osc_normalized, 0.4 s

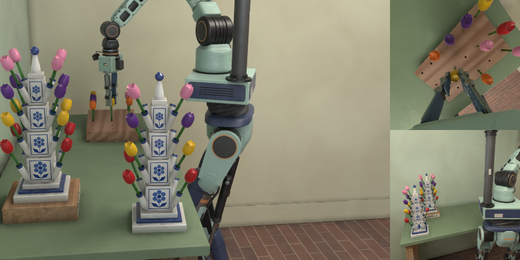R 455 -81 134, 0 0 -100, -15 -99 0, 25. Base. Camera -264 1878 643, 18 -94 -29, -98 -19 3

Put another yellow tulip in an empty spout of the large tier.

[-0.048, 0.124, 0.426, 0.007, 0.014, -0.001, 1.00, 0.000, 0.000, 0.000]
